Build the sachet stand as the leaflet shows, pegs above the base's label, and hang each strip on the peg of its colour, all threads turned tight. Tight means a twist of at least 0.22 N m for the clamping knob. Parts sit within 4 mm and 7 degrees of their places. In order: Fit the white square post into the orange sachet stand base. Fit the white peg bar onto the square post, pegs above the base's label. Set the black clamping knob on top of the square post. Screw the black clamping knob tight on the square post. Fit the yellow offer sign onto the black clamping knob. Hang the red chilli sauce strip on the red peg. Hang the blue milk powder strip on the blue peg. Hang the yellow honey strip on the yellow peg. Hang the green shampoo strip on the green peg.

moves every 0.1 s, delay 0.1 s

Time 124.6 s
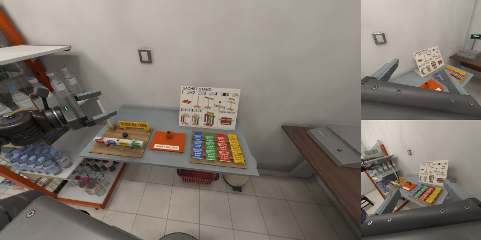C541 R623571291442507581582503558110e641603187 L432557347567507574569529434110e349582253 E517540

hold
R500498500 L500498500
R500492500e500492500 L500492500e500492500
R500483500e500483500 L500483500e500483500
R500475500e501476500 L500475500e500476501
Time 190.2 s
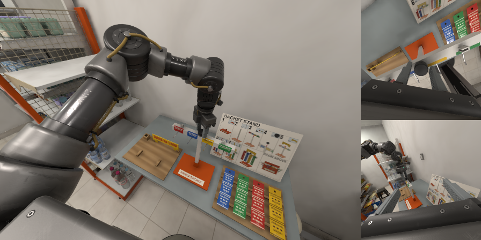C541 R623570291442507581582503558110e641602188 L525604350500600500546500411045e467516335 E517540

L500500499500441501500e502498498
L500500499500441500500
L500499500501441500500e501498499
L500500501500441500500e500498499
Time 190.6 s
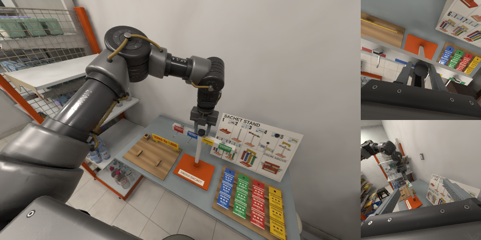C541 R623569291442507581582503558110e641602188 L525603350500600500596500473045e467517335 E517540

L500500500500442500500e502496498
L500500500500441500500e501501500
L499499500500440500500e500500500
L499500500500441500500e500502501
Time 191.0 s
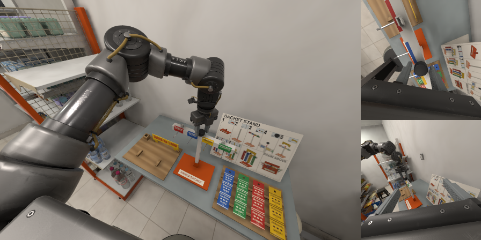C541 R623569291442507581582503558110e641602188 L525604350500600500585500553045e467516335 E517540

L500500500500441500500e500499500
L500500500500441500500e501501500
L500500500500442500500e500499499
L500500500500441500500e500499499
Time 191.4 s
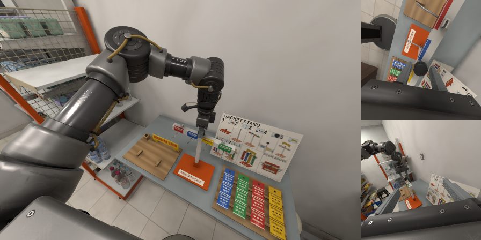C541 R623569291442507581582503558110e641602188 L525604350500600500519500598045e468516335 E517540

L500500500500442500500e500500500
L499500500500441500500e499503502
L499500500500441500500e499501501
L499500500500445500500
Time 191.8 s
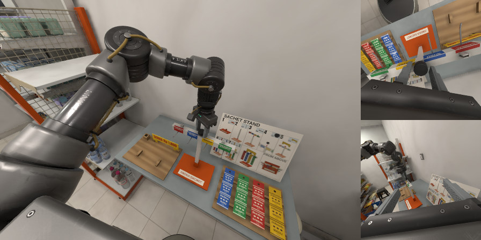C541 R623569291442507581582503558110e641602188 L525603350500600500441500581045e467517335 E517540

L500500499500464500500
L500500499500484500500
hold
L500500500500500500460
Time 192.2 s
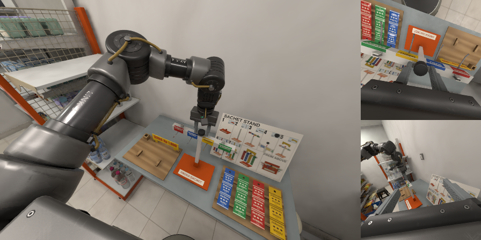C541 R623569291442507581582503558110e641602188 L525604350500600500408500540045e467518336 E517540

L500500500500501500460
L500500500500501500460
L499499500500500500460
L499499500500500500490
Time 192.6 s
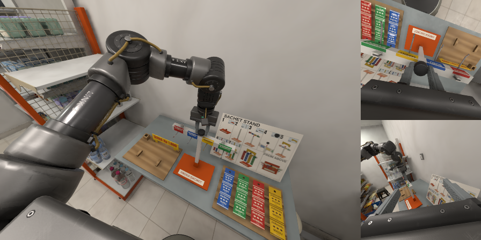C541 R623569291442507581582503558110e641602188 L525604350500600500408500540033e467518336 E517540

L499499500500500500490
L500499500500500500490
hold
hold
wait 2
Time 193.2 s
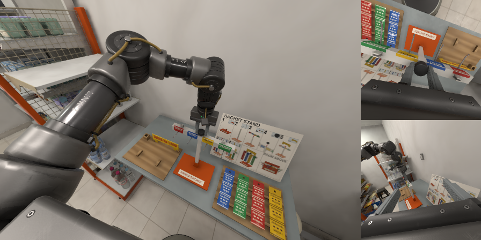C541 R623569291442507581582503558110e641602188 L525604350500600500408500540033e467518336 E517540

hold
hold
hold
L499498499
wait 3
L500498500500523500500e502492496
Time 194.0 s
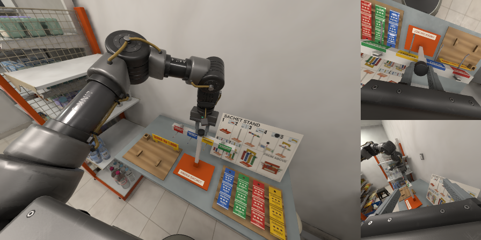C541 R623569291442507581582503558110e641602187 L525604349500600500408500540033e467518336 E517540

L500499500500546500500
L500499499500559500500
L499499499500559500500e503486492
L499499500500560500500
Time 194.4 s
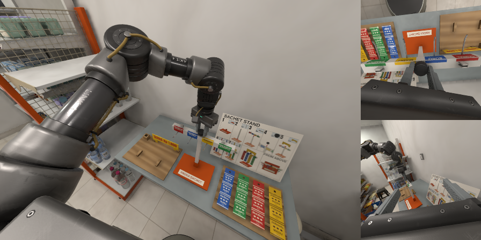C541 R623569291442507581582503558110e641602188 L525604350500600500439500579033e468515334 E517540

L499498500500559500500
L500498499500559500500
L500499500500559500500e506486490
L500499499500559501500
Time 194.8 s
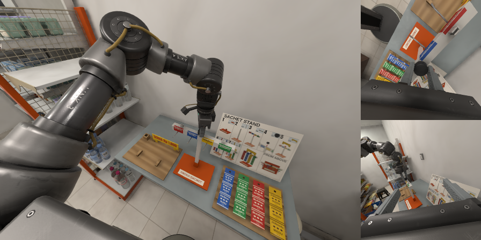C541 R623569291442507581582503558110e641602188 L525603350500600500517500599033e469510331 E517540

L499499499500559501500
L499499499500560501500e503494496
L499499500499559500500e500500501
L499499500499559501500e500500500
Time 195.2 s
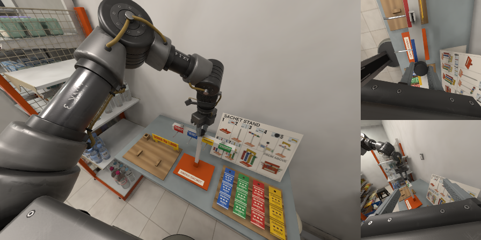C541 R623569291442507581582503558110e641602188 L525604350500600501584500554033e471506328 E517540

L499499500500559501500e501500499
L499499500500559501500e501500499
L499499500500559501500
L499498500500559501500e501499499
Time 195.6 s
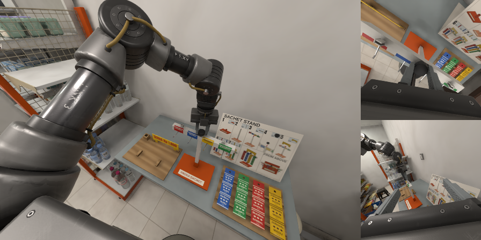C541 R623569291442507581582503558110e641602188 L525604350500600500597500476033e470506328 E517540

L499498500500559501500e500501501
L499498500500560501500
L499499500500560500500e501499499
L499499499501559500500e500499499
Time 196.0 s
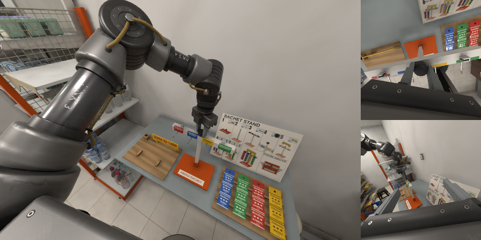C541 R623569291442507581582503558110e641602187 L525604350500600499548500412033e471506328 E517540

L499499499501560500500e500500500
L500499500500559500500e500499499
L500499501500559500500e501499499
L500499500500560500500e500500500
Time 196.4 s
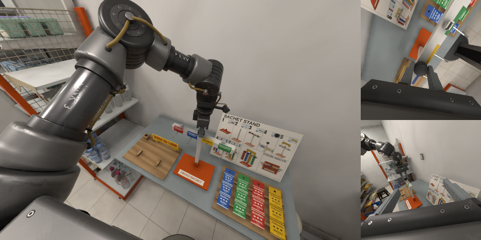C541 R623569291442507581582503558110e641602188 L525604350500600500468500405033e471506328 E517540

L499499500500559500500
L499499499500559500500
L499498500500556500511
L500498499500536500500
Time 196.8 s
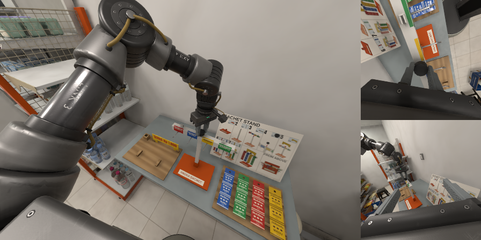C541 R623569291442507581582503558110e641602188 L525604350500600500409500460033e471504327 E517540

L500498500500515500500
hold
L499500500500496501500
L499500500500477500500
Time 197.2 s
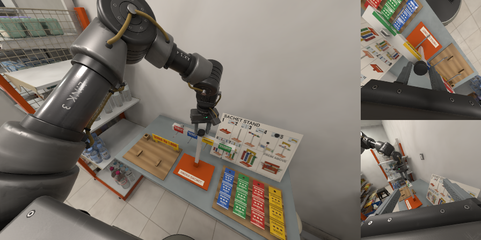C541 R623569291442507581582503558110e641602188 L525603350500600500400500491044e473503325 E517540

L500501500500457500500
L500501500500445500500
L500500500500442500500
L500499500500442500500
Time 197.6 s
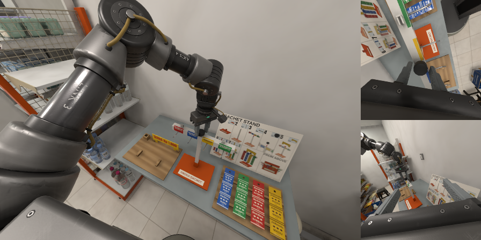C541 R623569291442507581582503558110e641602188 L525604350500600500416500445044e471505328 E517540

L499500500500442500500
L499501499500442500500
L500500500500443500500
L500500500500442500500
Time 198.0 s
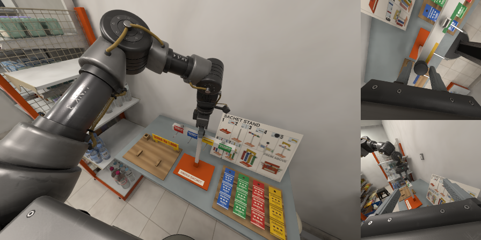C541 R623569291442507581582503558110e641602188 L525604350500600500482500402044e468511332 E517540

L500500500500442501500
L500500500500442501500
L500500500500443500500e499508504
L500500500501443500500e499501501
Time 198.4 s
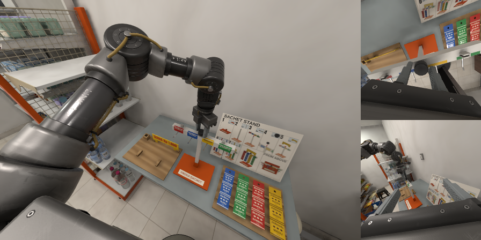C541 R623569291442507581582503558110e641602188 L525604350499600500559500419044e468516335 E517540

L499500500501443500500e501496498
L500499499500442500500e501498499
L500500500500442500500e500500500
L500500500500442500500e500501500
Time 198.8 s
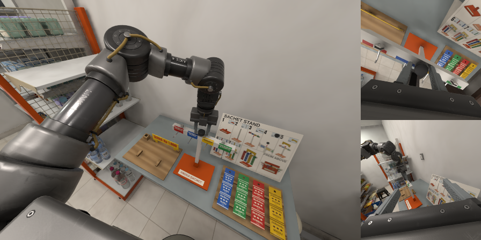C541 R623569291442507581582503558110e641602188 L525604350500600500599500486044e467516335 E517540

L499500500500442500500e500500500
L499500500500442500500e500501500
L500499500500442500500e500499500
L500500500500442500500e500501500
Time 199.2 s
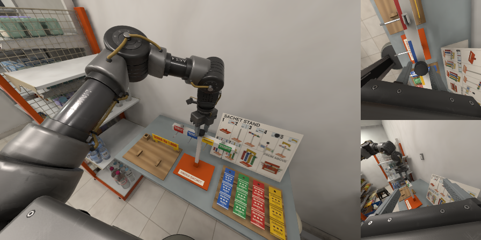C541 R623569291442507581582503558110e641602188 L525603350500600500579500561044e467516335 E517540

L500499500500443500500e500499500
L499500500500442500500e500500500
L500500500500442500500e500500500
L500501500500442500500e501501500
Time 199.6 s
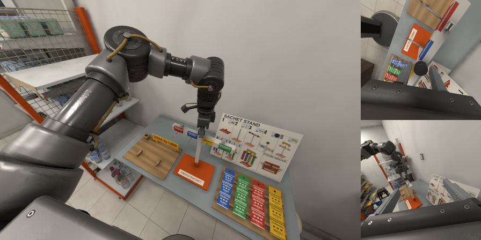C541 R623569291442507581582503558110e641602188 L525603350500600500510500599044e467516335 E517540

L500500500500446500500e501498499
L499500500500465500500
L499499500500486500500
hold
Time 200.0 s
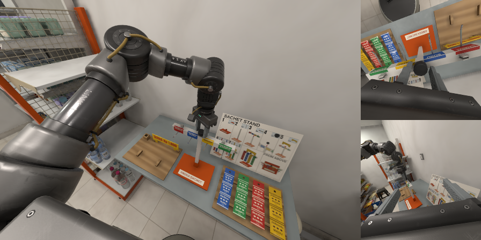C541 R623569291442507581582503558110e641602188 L525604350500600500444500583044e467516335 E517540

L500500500500500500460
L500500500500500500460
L500500500500500500460
L500500500500500500460
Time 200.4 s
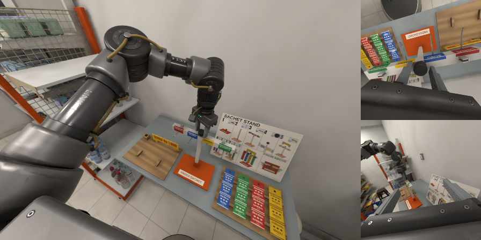C541 R623569291442507581582503558110e641602188 L525604350500600500442500582040e467516335 E517540

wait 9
L500501500
hold
hold
L499501500500522500500e501493496
L499501500500544500500
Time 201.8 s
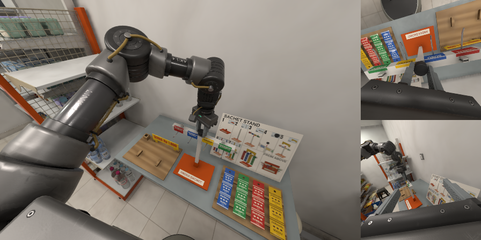C541 R623569291442507581582503558110e641602188 L525604350500600500442500582033e468516335 E517540

L500501500500556500500
L500501500500556500500e505488493
L500501500500556500500
L500501500500556500500
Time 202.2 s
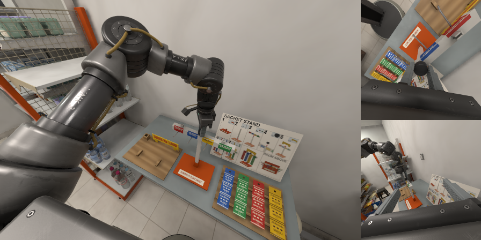C541 R623569291442507581582503558110e641602188 L525604350500600500506500600033e469511332 E517540

L500501500500557500500
L499501500500556500500e506488490
L499501500500556500500e504493494
L499501500500556501500
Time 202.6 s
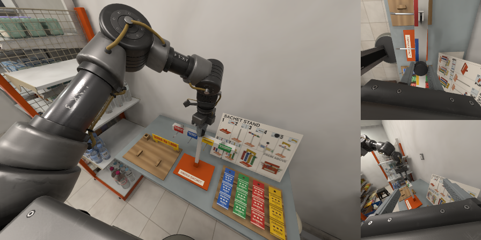C541 R623569291442507581582503558110e641602188 L525604350500600500574500567033e470507329 E517540

L500501500500556501500e502501500
L499501500500556501500e501503502
L499501500500556501500
L499501501500557501500e501501500
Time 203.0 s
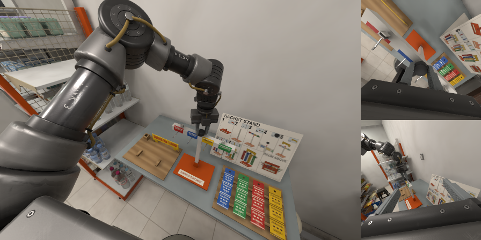C541 R623569291442507581582503558110e641602188 L525604350500600500600500495033e470506328 E517540

L499501500500556501500
L499501500500555501500e501502501
L499501500500556501500e500502501
L499501501500556501500
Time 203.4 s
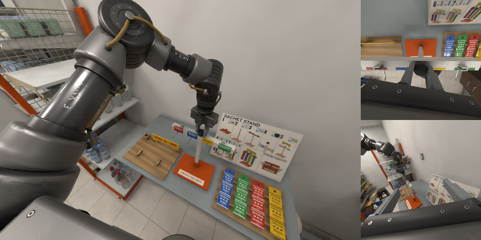C541 R623569291442507581582503558110e641602188 L525604350500600500567500426033e471506328 E517540

L499501501500556500500e501501500
L499501500500554500500
L500501500500546500500e500503502
L500501501500534500500
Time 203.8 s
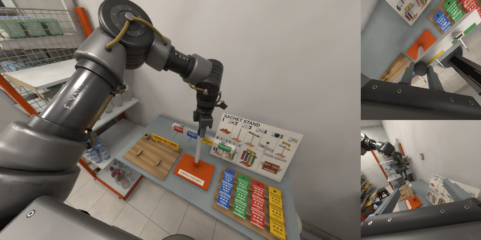C541 R623569291442507581582503558110e641602188 L525604350500600500496500400033e471506328 E517540

L499501501500519500500
hold
hold
hold
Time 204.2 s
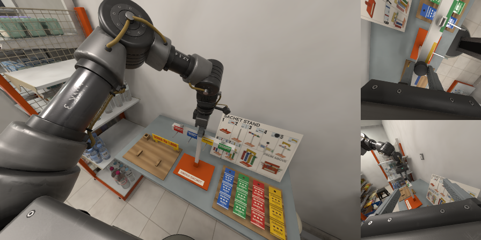C541 R623569291442507581582503558110e641602188 L525604350500600500464500407033e471506328 E517540

L500501500500507500500
L500501500500515500500
L500501500500519500500e500503502
L500501501500518500500e498506505
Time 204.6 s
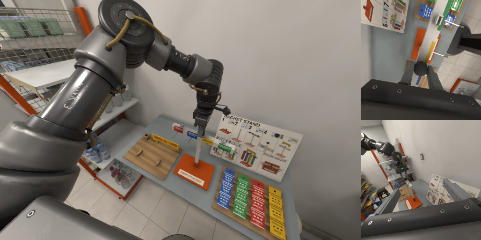C541 R623569291442507581582503558110e641602188 L525604350500600500456500410033e471505328 E517540

L499501501500512500500
hold
hold
L499501500500508500500
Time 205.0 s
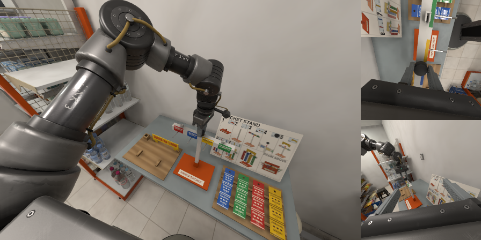C541 R623570291442507581582503558110e641602188 L525604350500600500441500419033e470507329 E517540

L499501501500515500500
L499501501500513500500
hold
hold
